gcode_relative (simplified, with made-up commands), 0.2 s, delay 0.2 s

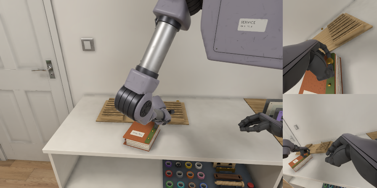R 212 -16 194, -19 83 -52, 92 34 20, 4, tips 15 37 125, 21 57 125, 5 57 125, -12 57 122, -30 58 110. L 222 392 50, 0 0 -100, -85 -53 0, 7, tips 15 -30 108, 22 -59 108, 5 -45 63, -12 -43 55, -28 -40 51. Base. Camera -551 30 690, 77 45 -46, 50 -87 -2

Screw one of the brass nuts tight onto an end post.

T2 G91 G1 X0.8 Y0.0 Z-0.1 A0.0 B0.0 C-14.6 S0.0
